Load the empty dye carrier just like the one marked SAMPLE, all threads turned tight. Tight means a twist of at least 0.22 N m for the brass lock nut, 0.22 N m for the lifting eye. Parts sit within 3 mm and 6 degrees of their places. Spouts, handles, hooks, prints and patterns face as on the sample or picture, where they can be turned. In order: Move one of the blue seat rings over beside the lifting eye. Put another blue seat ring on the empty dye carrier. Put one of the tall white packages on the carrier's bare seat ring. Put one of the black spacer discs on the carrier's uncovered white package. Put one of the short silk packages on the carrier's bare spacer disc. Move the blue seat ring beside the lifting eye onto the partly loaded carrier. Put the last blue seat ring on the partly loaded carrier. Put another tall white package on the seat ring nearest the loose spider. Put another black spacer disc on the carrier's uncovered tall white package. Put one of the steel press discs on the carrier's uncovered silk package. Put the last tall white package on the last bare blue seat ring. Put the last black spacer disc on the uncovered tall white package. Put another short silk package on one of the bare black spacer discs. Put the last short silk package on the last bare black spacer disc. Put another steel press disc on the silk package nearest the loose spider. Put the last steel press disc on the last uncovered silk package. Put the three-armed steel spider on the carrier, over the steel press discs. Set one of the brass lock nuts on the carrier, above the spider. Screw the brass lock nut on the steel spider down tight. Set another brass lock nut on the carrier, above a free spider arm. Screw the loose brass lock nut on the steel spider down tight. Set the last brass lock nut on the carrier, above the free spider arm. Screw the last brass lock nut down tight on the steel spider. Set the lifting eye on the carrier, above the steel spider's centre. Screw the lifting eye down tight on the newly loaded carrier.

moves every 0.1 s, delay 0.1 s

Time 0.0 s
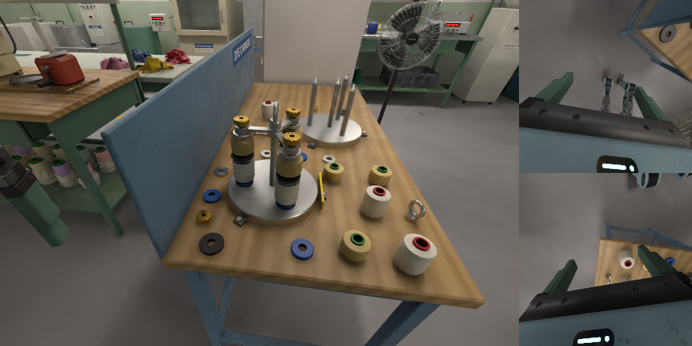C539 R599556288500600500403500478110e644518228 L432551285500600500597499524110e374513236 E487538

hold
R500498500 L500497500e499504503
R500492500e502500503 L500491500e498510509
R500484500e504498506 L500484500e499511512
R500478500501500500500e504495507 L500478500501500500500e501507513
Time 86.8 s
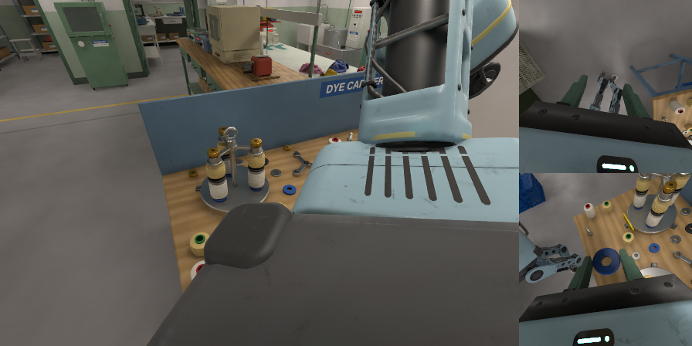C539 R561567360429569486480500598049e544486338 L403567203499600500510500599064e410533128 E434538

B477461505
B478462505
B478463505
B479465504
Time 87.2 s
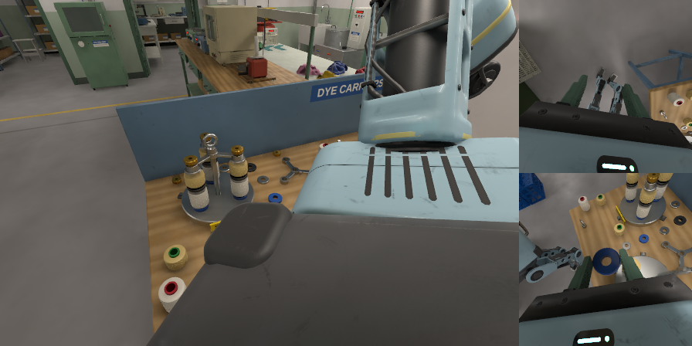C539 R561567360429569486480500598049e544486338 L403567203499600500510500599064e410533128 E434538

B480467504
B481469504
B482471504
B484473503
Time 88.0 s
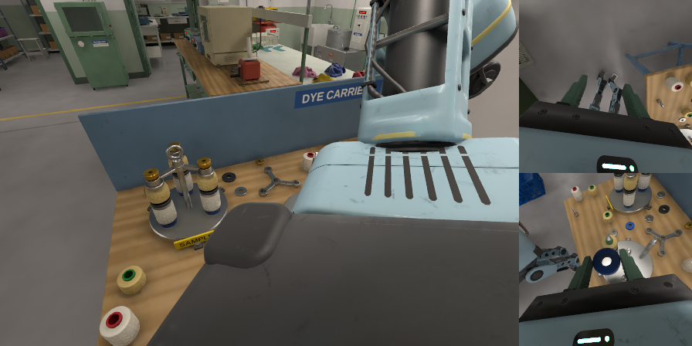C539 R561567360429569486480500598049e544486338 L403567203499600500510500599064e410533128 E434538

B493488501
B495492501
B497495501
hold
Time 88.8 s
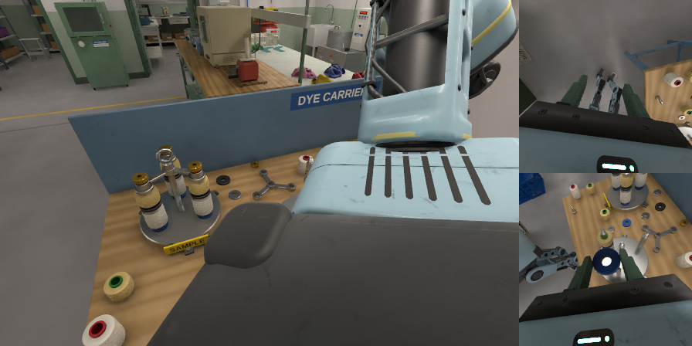C539 R561567360429569486480500598049e544486338 L403567203499600500510500599064e410533129 E434538

R500487506500496500500
R499494509500492500500
R500508509500488500500
R500520506500485501500
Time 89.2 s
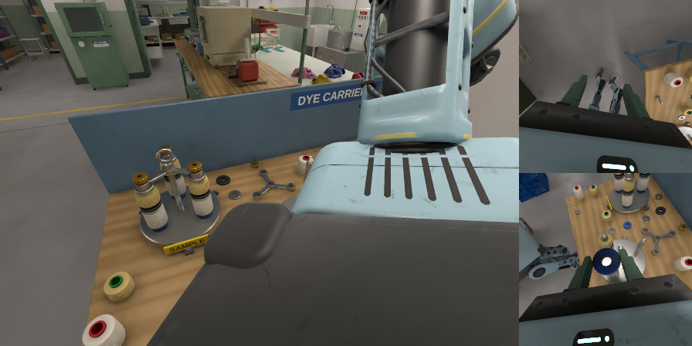C539 R561562363430569482474500597049e543485338 L403567203499600500510500599064e410533129 E434538

R501526503500483501500
R501528500501482500500
R501529499501484499500
R501529499500487499500
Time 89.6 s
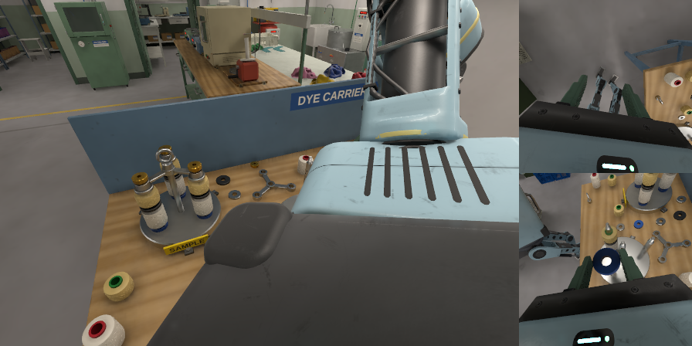C539 R561572364436569465452499588049e547491343 L403567203499600500510500599064e410533128 E434538

R501526499500493500500
R501521499
R500511500
R500503500500500500500
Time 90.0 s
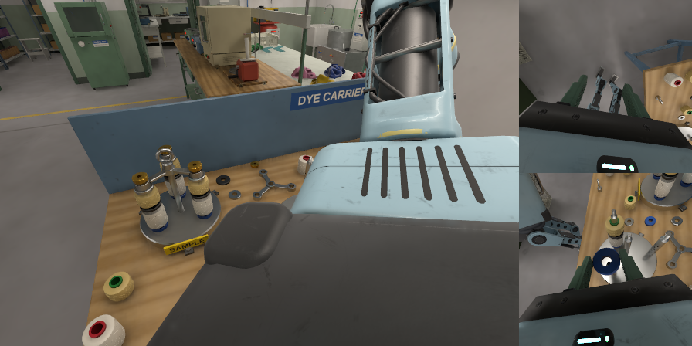C539 R562583364441569458441500581049e549497348 L403567203499600500510500599064e410533128 E434538

hold
hold
R500500500
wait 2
R499506500
R498512501
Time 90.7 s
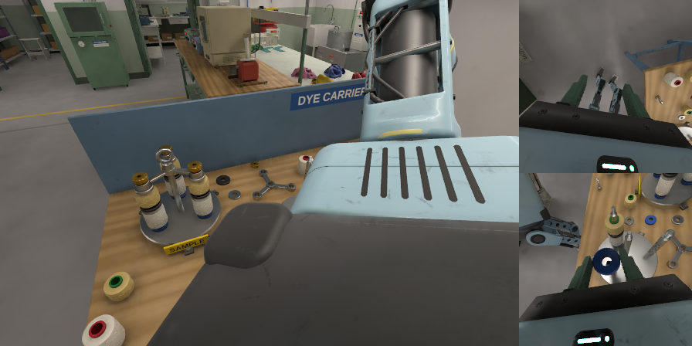C539 R562584364441569458441500581049e549498348 L403567203499600500510500599064e410533129 E434538

R499515501
R500514500
R500513500
R500513500
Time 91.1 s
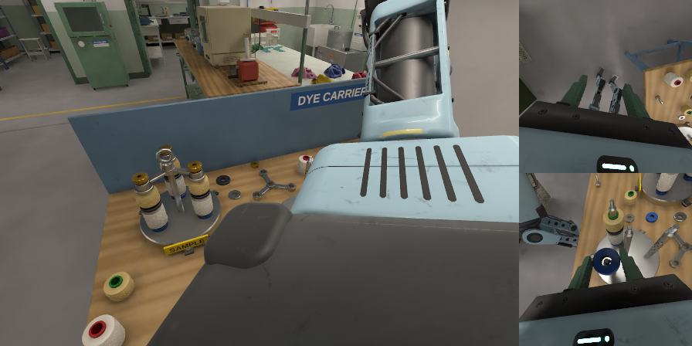C539 R561590364441569458441500581049e550501350 L403567203499600500510500599064e410533128 E434538

R500517500
R500522500
R500530500
R500537500
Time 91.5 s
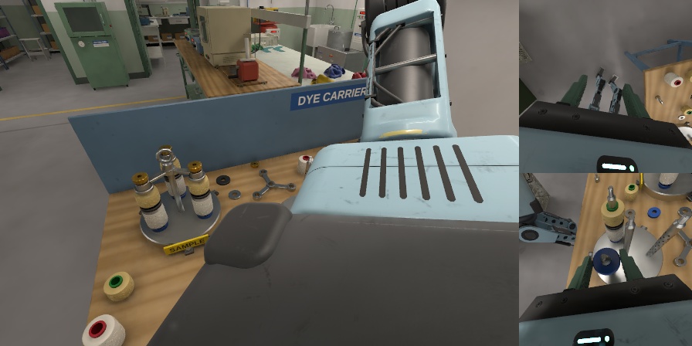C539 R561597364441569458441500581049e552505352 L403567203499600500510500599064e410533129 E434538

R500540499500500499500
R500541500
R500541500
R500540500
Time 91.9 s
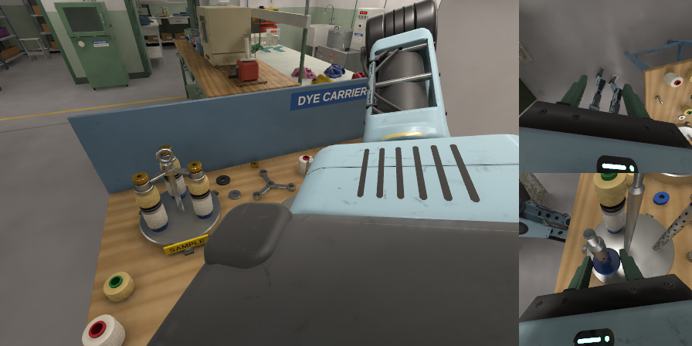C539 R561614364442569458441500581049e557516356 L403567203499600500510500599064e410533129 E434538

R500536500
R500530500
R500521500
R500513499
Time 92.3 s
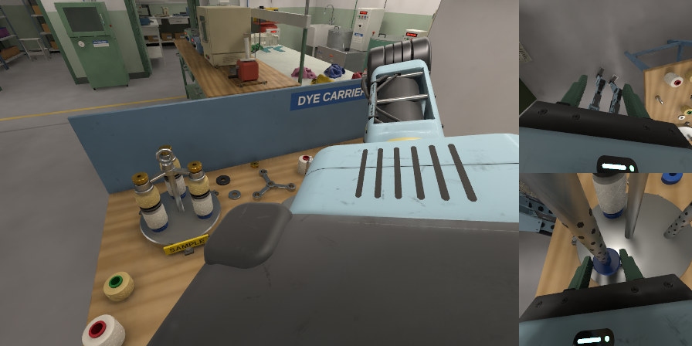C539 R561629364442569458441500581049e561528359 L403567203499600500510500599064e410533128 E434538

R500506499
hold
hold
R500500500500500500514
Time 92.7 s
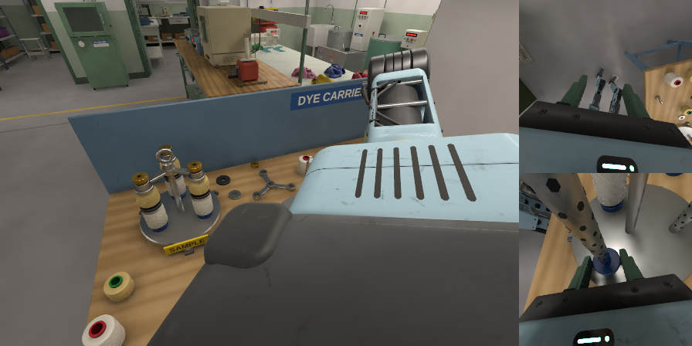C539 R562633364442570458441500581049e562531359 L403567203499600500510500599064e410533129 E434538

hold
hold
hold
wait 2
R500490500
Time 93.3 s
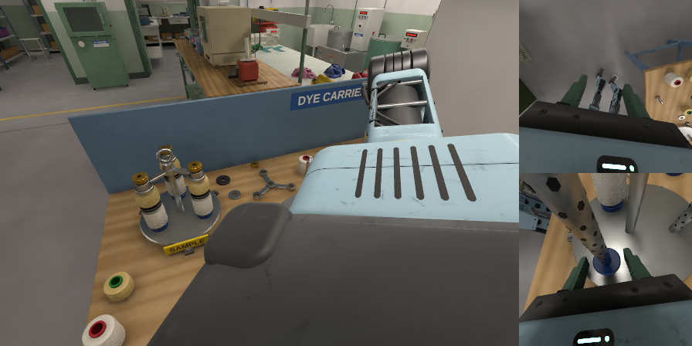C539 R562633364442570458441500581063e562531359 L403567203499600500510500599064e410533129 E434538

R500478500
R499463500500498500500
R499453499500497500509
R498447499500495500500e485461490
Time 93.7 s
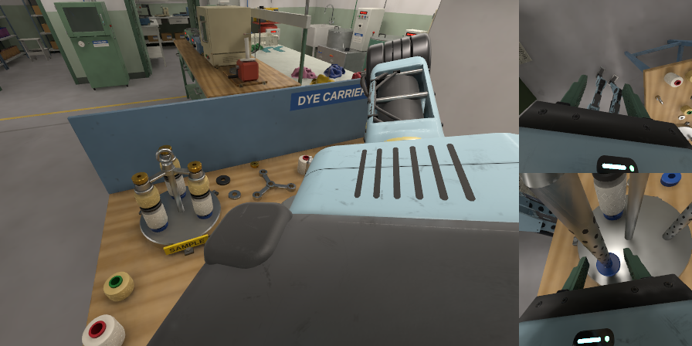C539 R561624364442570457441500580063e559524358 L403567203499600500510500599064e410533129 E434538

R497445500499494500500e485462488
R494444501499493501500e476466489
R490446501500493500500e469470490
R482450502500492500500e468471488
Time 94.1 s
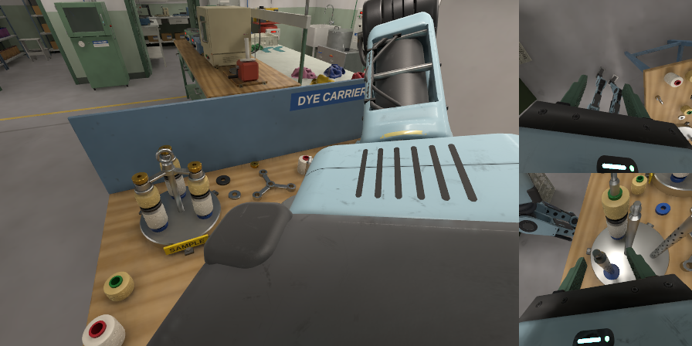C539 R560601364446570453434500575072e551507354 L403567203499600500510500599064e410533129 E434538

R473454503499492500500
R462468505499493501500
R453484507500493501500
R449500508500493500500
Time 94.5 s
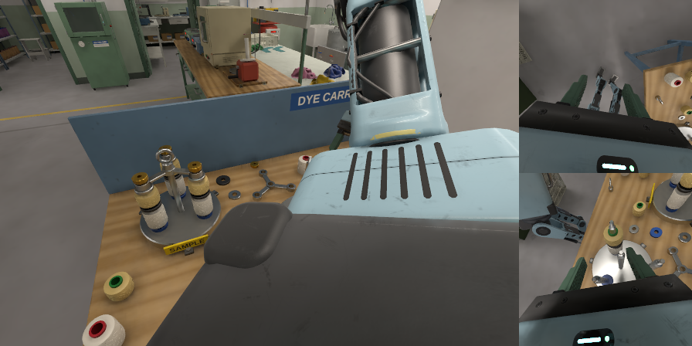C539 R548582366452570447426500567072e538496348 L403567203499600500510500599064e410533129 E434538

R449511508500493500500
R450520507499493500500
R453526507500493500500e486514509
R455530507500493501500
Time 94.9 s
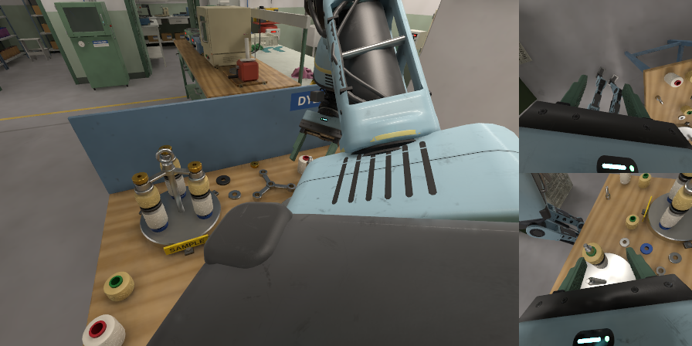C539 R524587369459569441418501558072e526498349 L403567203499600500510500599064e410533129 E434538

R456531507501493501500
R458533507501493500500
R459536507501493500500
R461538506500493500500
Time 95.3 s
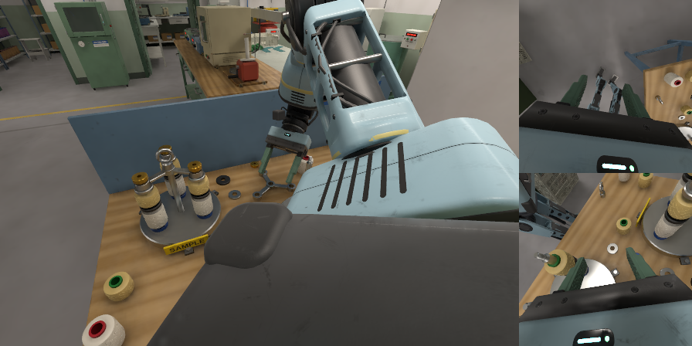C539 R507599371465570437413500549072e521505353 L403567203499600500510500599064e410533129 E434538

R464539506500494500500
R468541506501495500500
R473541505501497500500
R483534503
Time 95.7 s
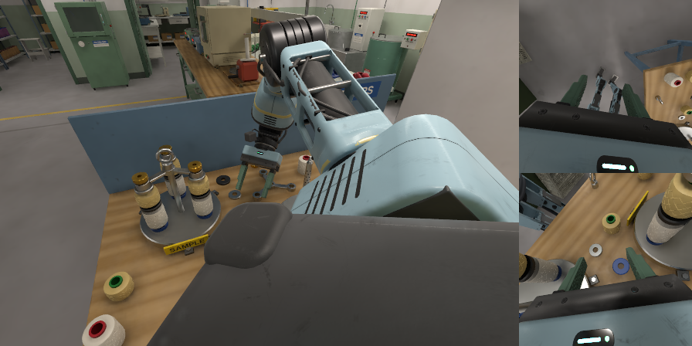C539 R491616374471569434409501540072e512521358 L403567203499600500510500599064e410533129 E434538

R493525502
R499513501
hold
hold
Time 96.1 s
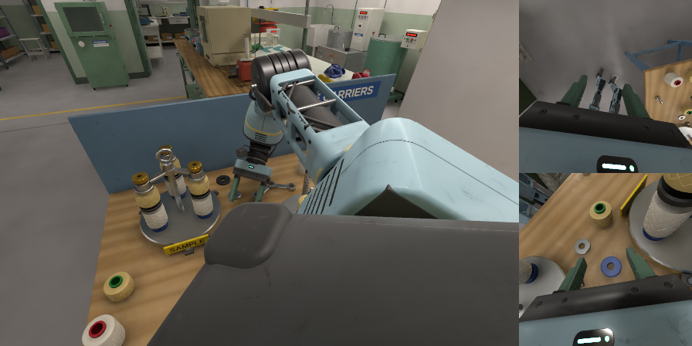C539 R487627375472570434408501539072e509531360 L403567203499600500510500599064e410533128 E434538

hold
hold
R499509500
R499518500
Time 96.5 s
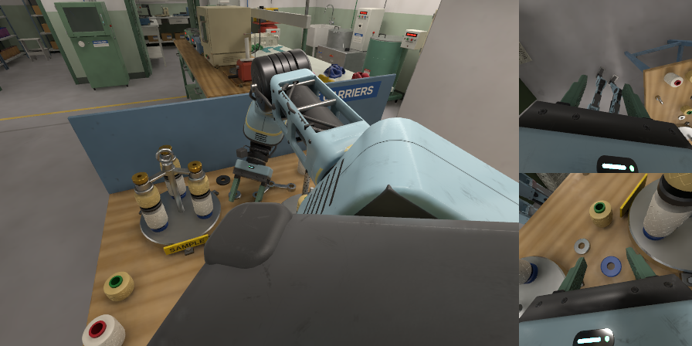C539 R487627375472570434408500540072e509531360 L403567203499600500510500599064e410533129 E434538

R499525501
R498526501
R499522500
R500514500
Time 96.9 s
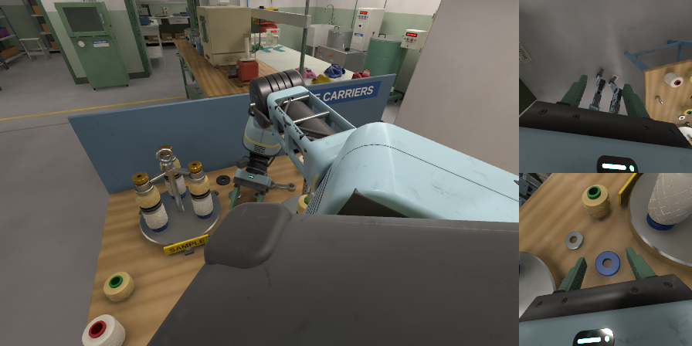C539 R486638375472570434408501540072e509540361 L403567203499600500510500599064e410533128 E434538

R500507500
R500502500
hold
R500499500500500500460
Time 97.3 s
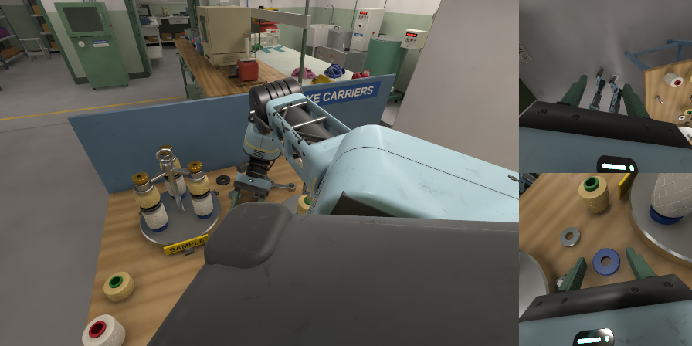C539 R486640375472570434408500540072e508544361 L403567203499600500510500599064e410533129 E434538

R500500500500500500460
R500500500500500500460
R500500500500500500460
R500500500500500500490
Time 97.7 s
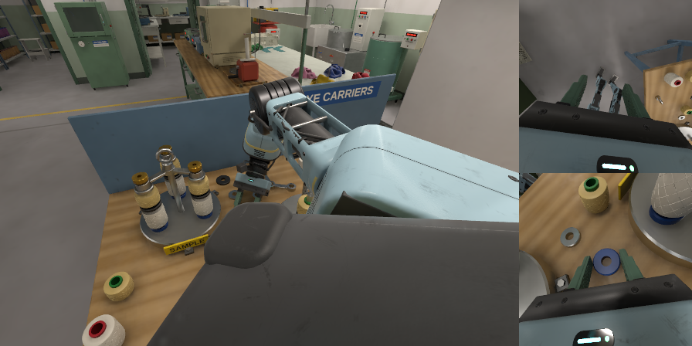C539 R486640375472570434408500540049e508544361 L403567203499600500510500599064e410533129 E434538

R500500500500500500490
R500500500500500500490
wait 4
R500491500
R500480500500501500500
R501467501500504500500
R504458501500507500500
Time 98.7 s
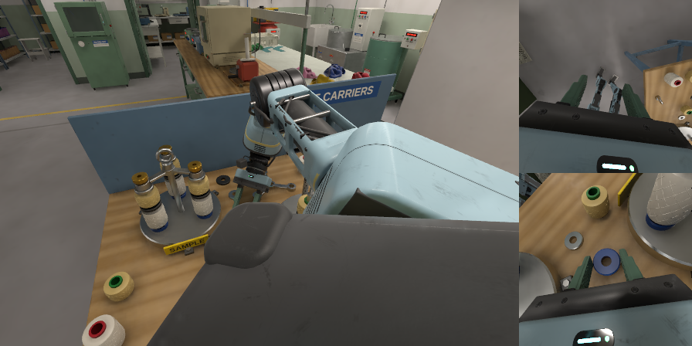C539 R486635375471570435409500541049e509539361 L403567203499600500510500599064e410533128 E434538

R508452502500512500500
R514451503499515500500e518454492
R520454504499516500500
R525457506499516500500
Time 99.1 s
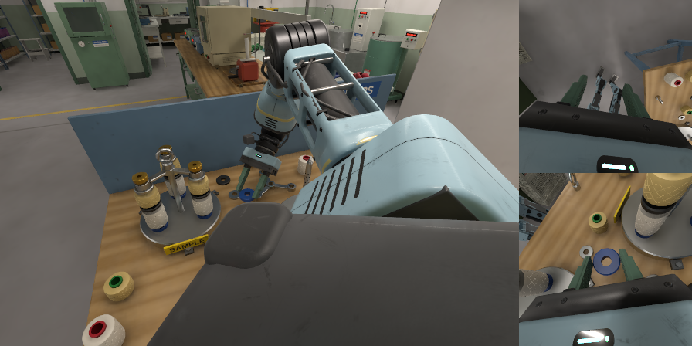C539 R491614376459570441418500557049e515520359 L403567203499600500510500599064e410533129 E434538

R530460507499516500500
R534463507500516500500
R537467508500516500500
R539469509500516500500
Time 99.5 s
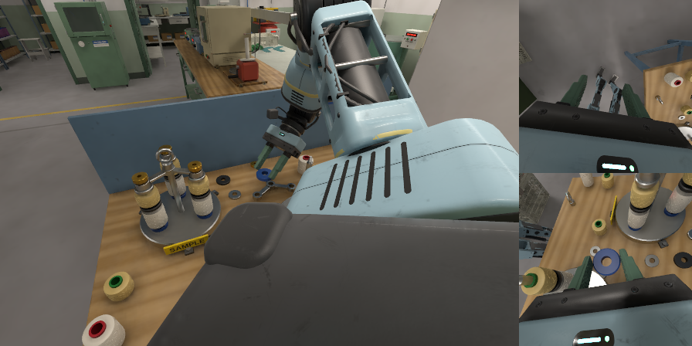C539 R504597379446570454435500576049e525504353 L403567203499600500510500599064e410533129 E434538

R541471509499516500500
R542473509499516500500
R542477509500514500500
R540481508500512500500
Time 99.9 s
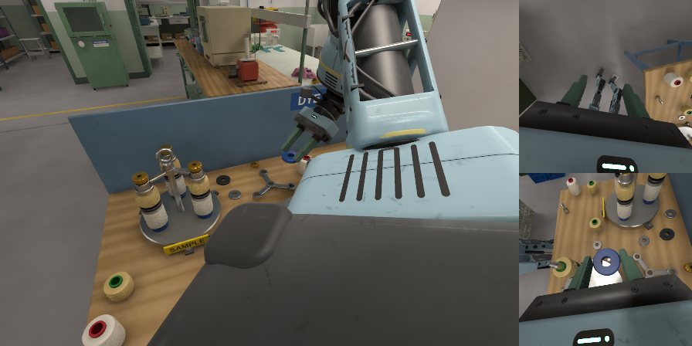C539 R522585383436569468455500589049e534496349 L403567203499600500510500599064e410533129 E434538

R532490506500507500500
R522500504500503500500
R510509502
R503513501
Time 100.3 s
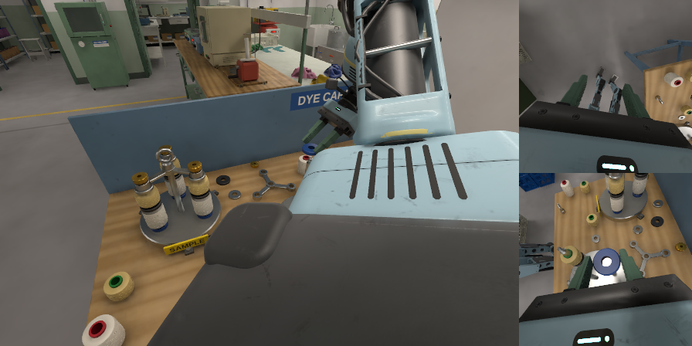C539 R535582385433569474464500593049e540496348 L403567203499600500510500599064e410533129 E434538

R500509500
hold
hold
hold
hold
